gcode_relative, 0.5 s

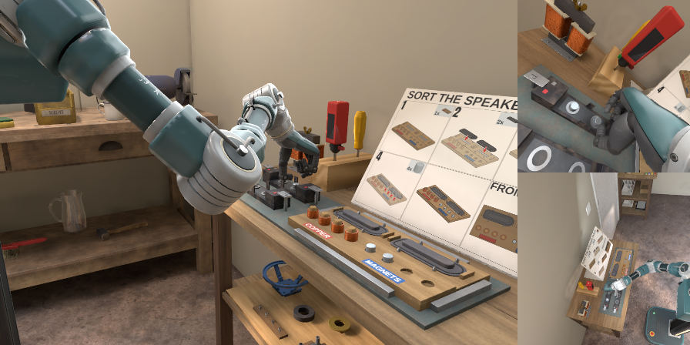R 586 -46 42, 1 0 -100, 100 0 1, 13, tips 17 27 107, 18 67 108, 6 44 74, -10 40 66, -21 39 59. Base. Camera 58 -802 334, 46 84 -28, 88 -48 0

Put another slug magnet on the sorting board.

G91 G1 X-0.2 Y0.0 Z-9.0 A0.0 B0.0 C0.0 S13.3
